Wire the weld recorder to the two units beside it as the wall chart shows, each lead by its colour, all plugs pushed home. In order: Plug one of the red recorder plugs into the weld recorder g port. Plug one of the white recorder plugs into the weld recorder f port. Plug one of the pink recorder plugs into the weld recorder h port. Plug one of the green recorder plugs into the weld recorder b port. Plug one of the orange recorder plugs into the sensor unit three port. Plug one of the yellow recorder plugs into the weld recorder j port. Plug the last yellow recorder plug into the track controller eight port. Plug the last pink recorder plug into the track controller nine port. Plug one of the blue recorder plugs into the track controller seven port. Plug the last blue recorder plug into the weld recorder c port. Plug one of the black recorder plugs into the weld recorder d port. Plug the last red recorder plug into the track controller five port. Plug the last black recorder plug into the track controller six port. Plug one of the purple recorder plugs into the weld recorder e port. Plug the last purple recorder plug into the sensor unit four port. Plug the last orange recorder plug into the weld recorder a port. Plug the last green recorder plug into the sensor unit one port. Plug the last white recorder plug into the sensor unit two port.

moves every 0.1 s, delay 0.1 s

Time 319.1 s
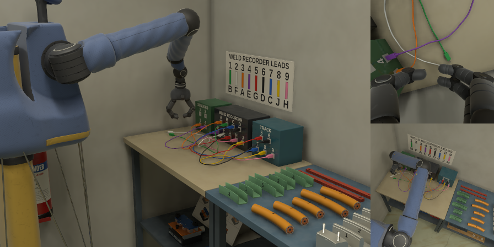C515 R490658873500599513401502485024t500476659i515522660m485522660e497522763

R488508495504472501500
R489508495503472501500
R490509495503474502500e500501501
R488512495503478502500e501505501
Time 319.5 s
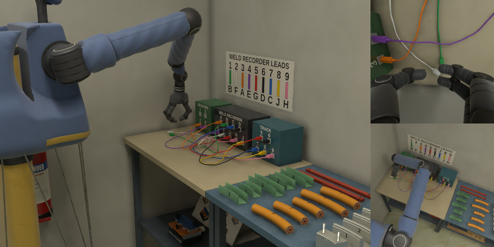C515 R486662870492599515415502447024t500476659i515522660m485522660e499521761

R487516494502483502500e505516499
R487520493501490501500e509526497
R490519494e507526500
R493511497
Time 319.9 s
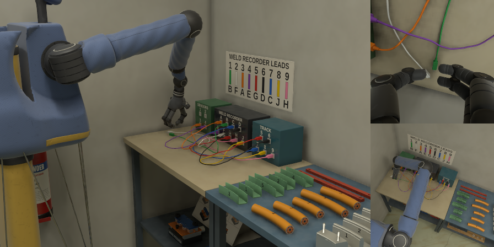C515 R481669868486598515432502427024t500476659i515522660m485522660e500526760

hold
R498499501
hold
R499501500
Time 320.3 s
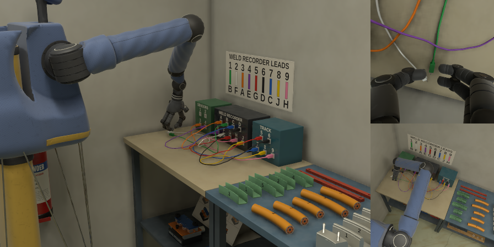C515 R480672867486598515432502427024t500476659i515522660m485522660e501529760

R499507500
R499513501
R499516501
R499514501
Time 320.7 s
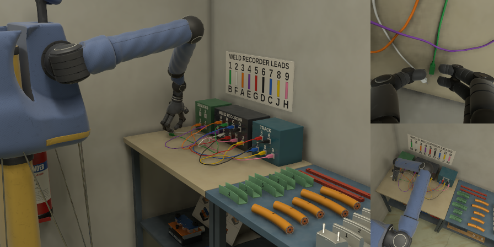C515 R480675867486598515432502427024t500476659i515522660m485522660e501531761

R499511500
R498510500
R498506500
hold
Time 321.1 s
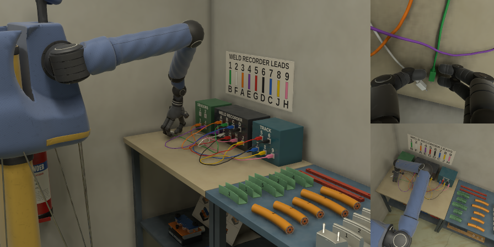C515 R480681867486598515432502427024t500476659i515522660m485522660e502535762

hold
Rt500504500i500496501m500495500
hold
Rt500504500i500496501m500495500
Rt500504500i500495501m500495500
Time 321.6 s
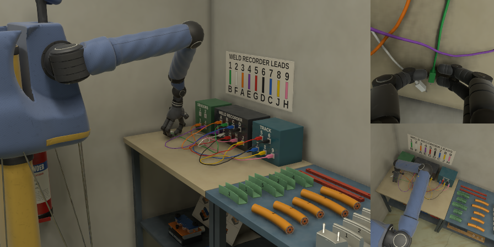C515 R480681867486598515432502427018t500479659i515519660m485519660e501536762

Ri500495500m500495500
Rt500503500i500495500m500495500
Rt500504500i500495500m500495500
Rt500500499i500500501m500499499
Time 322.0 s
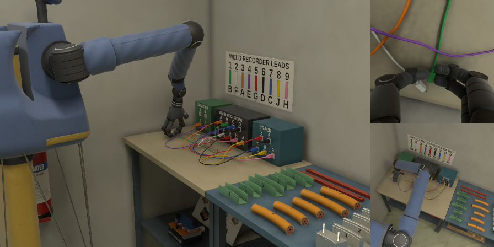C515 R480681867486598515432502427009t500482659i515513660m485514661e501536762

Rt500506496i500495498m500494497
Rt500513492i500489494m500488493
Rt500518490i500486492m500485492
Rt500517490
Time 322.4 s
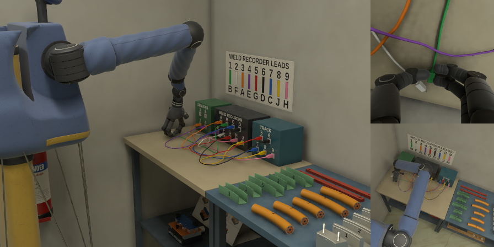C515 R480681867486598515432502427006t500483658i515511659m485513660e502536762

Ri500487493m500485492
hold
Rt500517489
hold
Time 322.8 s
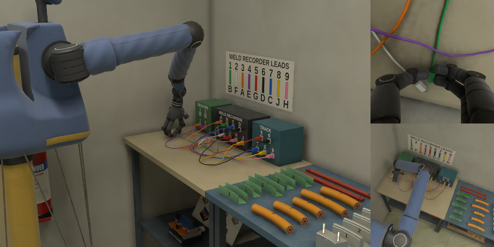C515 R480681867486598515432502427005t500484658i515511659m485513660e502536762

hold
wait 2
R499489501
R500478501500501500500
R501471501500505500500
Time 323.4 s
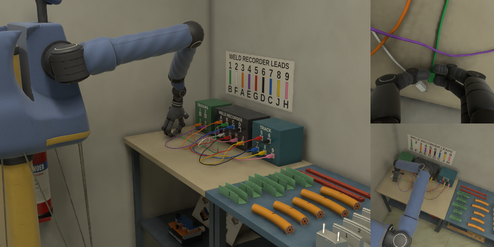C515 R480680867486598515432502427005t500484658i515510659m485513660e502535762

R502472501499511500500e501486494
R503476502499518501500
R503480503499524501500
R504484502499527501500
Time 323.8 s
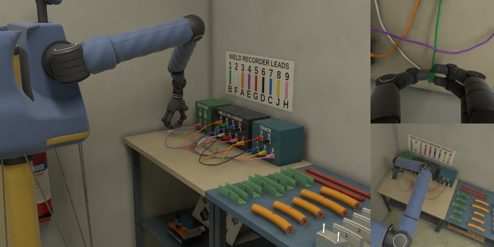C515 R481669868488598517421501438005t500484658i515510659m485513660e503529758

R504484504499527501500
R504484504499527501500
R504484503499527501500e501501499
R505484503499527501500
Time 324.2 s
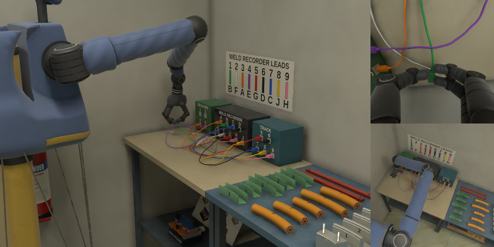C515 R483663869494598520404499473005t500484659i515510659m485513660e505530755

R505484504500527500500
R505486503500527500500
R505487503500527501500
R505489504500527501500e497505507
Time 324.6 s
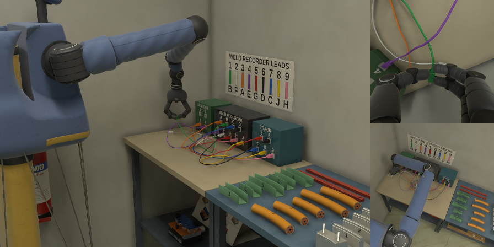C515 R486657870501598521401498512005t500484659i515510659m485513660e506530753

R505490505500527500500e495502509
R507489506500527500500
R511489507500527501500
R514493508500527501500
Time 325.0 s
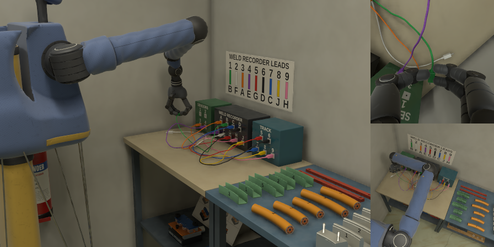C515 R489652872508598520413497549005t500484659i515510659m485513660e505530755

R514498508500527500500
R513501509500524500500
R515503510500520499500e491508515
R520506511500512499500
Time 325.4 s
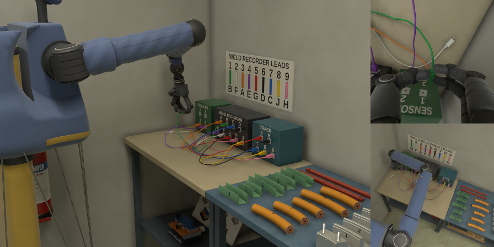C515 R496651876513598517437495578005t500484659i515510659m485513660e503534759

R523509513
R522510512
R518508510
R510504506
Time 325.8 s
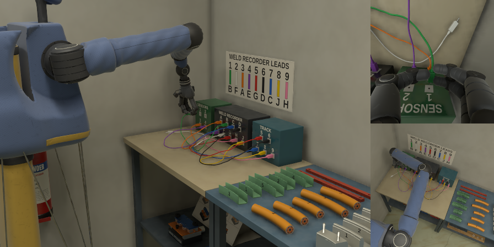C515 R505655880515598515446496584005t500484659i515510659m485513660e501538764

hold
hold
hold
R501499502501498500500
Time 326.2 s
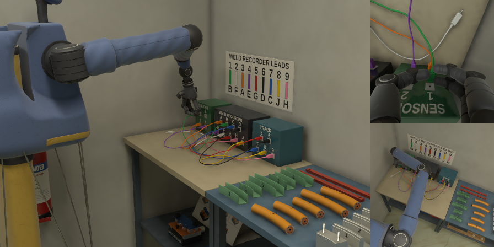C515 R508656882516598515446496584005t500484659i515510659m485513660e500539765

R504499504501497500500
R506499504
R506499504
R503499503
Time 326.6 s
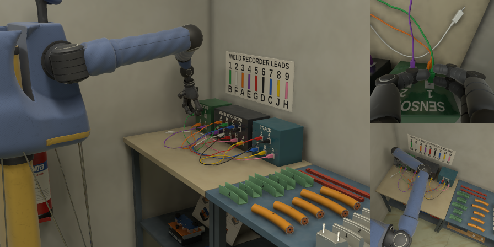C515 R510656883515597517444495582005t500484659i515510659m485513660e500540765

hold
hold
R504499503
R507499505
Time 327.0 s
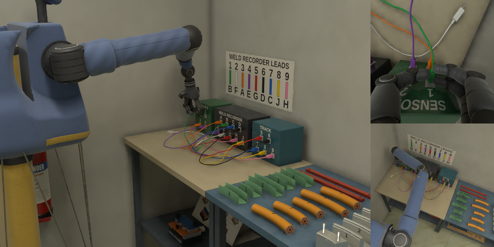C515 R511656883515597517444495582005t500484659i515511659m485513660e500540765

R508499506
R509499506
R508499505
hold
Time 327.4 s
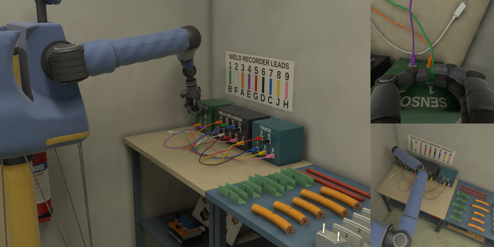C515 R513656885515597516444495582006t500484659i515511659m485513660e499541766

R504499503
R503499502
hold
hold
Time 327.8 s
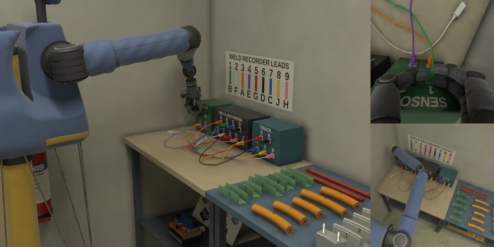C515 R513656885515597517444495583006t500484659i515511659m485513660e499541766

R501499502t500516490i500489493m500486492
R499499501500499500500t500507495i500498497m500495496
Rt500496499i500508500m500506499
R499499500t500493500i500511501m500509500
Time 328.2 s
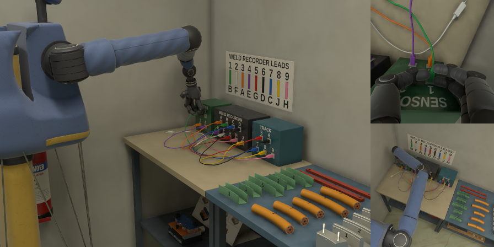C515 R513656885515597517443495582006t500484659i515511659m485513660e499541766

Rt500492501i500512502m500510501
R496498499i500506501m500506501
R489493495t500498500m500502500e499495501
R482489490
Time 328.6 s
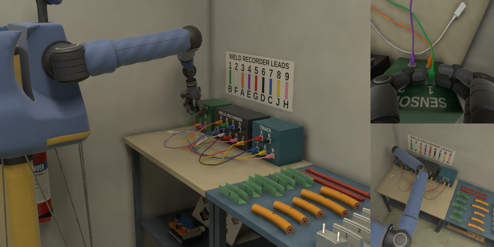C515 R512656885515597517443495582024t500476659i515522660m485522660e500540766

R473484486
R468482484499499500500
R468485487499493500500
R472492492499486500500
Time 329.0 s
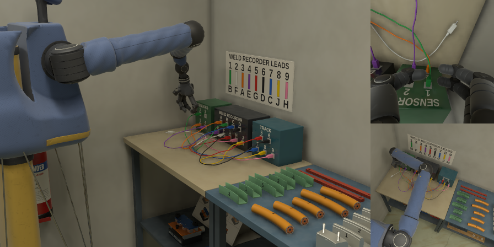C515 R501650879515597517442495581024t500476658i515522660m485522660e502535761

R481497496499479500500e502493495
R489499499499474500500e502493495
R494499500500472500500e502494496
R494499500500472500500
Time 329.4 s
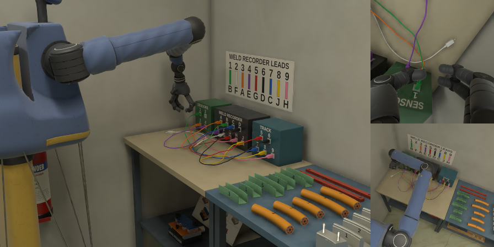C515 R495649877510597520419496559024t500476658i515522660m485522660e503531759

R494499500500472500500
R494500500500472500500
R493500501500472499500
R493501501500472499500e497494502
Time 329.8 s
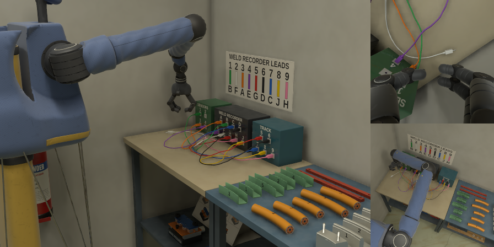C515 R493650877502598522403497523024t500476658i515522660m485522660e504528756

R493501501500472500500e495494505
R493501501500473500500
R493500501500473499500
R493501501500472499500
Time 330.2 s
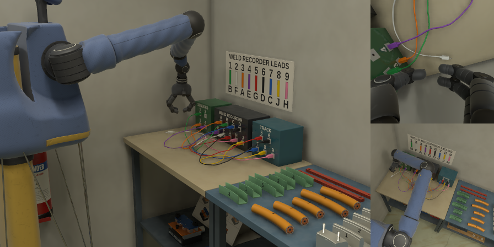C515 R490651878494598520402498482024t500476658i515522660m485522660e502525758

R493501501501472499500
R493501501501472500500
R493501501501473500500e489494513
R493502502500473499500
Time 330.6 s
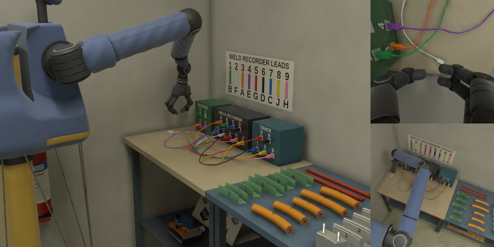C515 R488652878487598517417499444024t500476658i515522660m485522660e499522760

R493502502501473499500
R494503501501473499500
R495503501501472499500
R494503501501472499500e486501518
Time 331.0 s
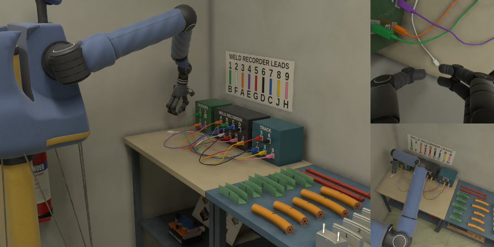C515 R485653878483598512445500416024t500476658i515522660m485522660e494518766

R494503502501472500500e491510515
R494504501501473500500e494516514
R493508501501476500500e492515515
R491512502500481499500e491516515
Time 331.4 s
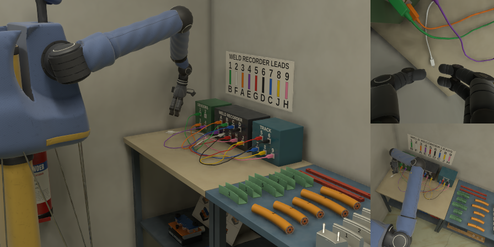C515 R484655879479598505482501402024t500476658i515522660m485522660e490520771

R488525502500489499500e496528513
R487536501
R490535500
R493527500e501528506
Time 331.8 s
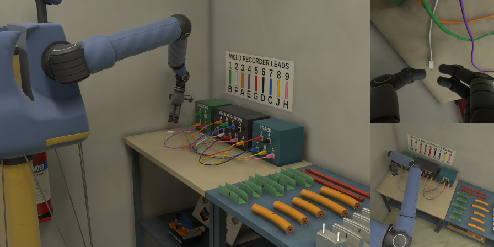C515 R479667879479598502496501400024t500476658i515522660m485522660e488528776

R496513500
hold
hold
R499499500
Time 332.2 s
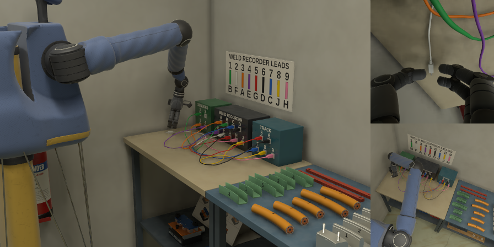C515 R478672879479598502496501400024t500476658i515522660m485522660e489535777

R499500501
R499502501500497500500
R498505502500493500500e495513508
R498508502500489500500e495520509
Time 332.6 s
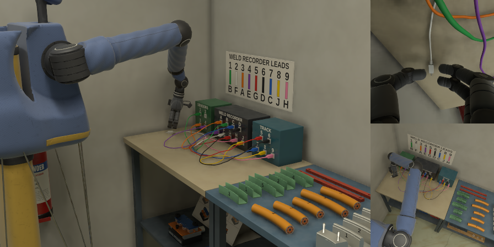C515 R478673880479598502499502400024t500476658i515522660m485522660e489535778

R498511502500488500500e494522510
R499512502501491500500e493519509
R498511501500495500500e494517508
R498510500e496515506
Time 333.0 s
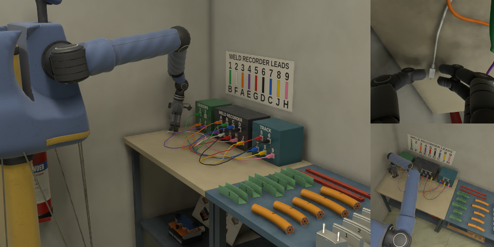C515 R478678881479598499513502401024t500476658i515522660m485522660e487542780

R498509500e497512505
R499507499e498511503
R500501500e498504503
Re498503503
